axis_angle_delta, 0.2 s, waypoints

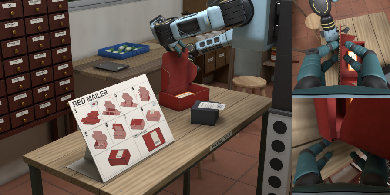R 521 -184 42, 0 56 -83, 21 81 55, 44, tips 19 -30 131, 19 30 131, -19 30 131, -19 -31 131. L 496 -119 254, -14 -65 -74, -97 25 -4, 12, tips 18 15 130, 19 -14 130, -19 -13 130, -19 13 130. Base. Camera -545 1693 739, 54 -78 -33, -83 -56 -1

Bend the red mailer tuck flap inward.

right position: -0.3 0.6 -0.1; rotation: 0.46 0.12 -0.88 0.2; gripper: 4.4; thumb: 0.0 0.0 0.0; index: 0.0 0.0 0.0; middle: 0.0 0.0 0.0; ring: 0.0 0.0 0.0
left position: -0.2 -0.5 -0.3; rotation: -0.59 -0.73 0.35 0.1; gripper: 0.6; thumb: 0.0 -0.3 0.1; index: 0.0 0.2 0.2; middle: 0.0 0.2 0.2; ring: 0.0 -0.2 0.2
base: 0.0 0.0 0.0
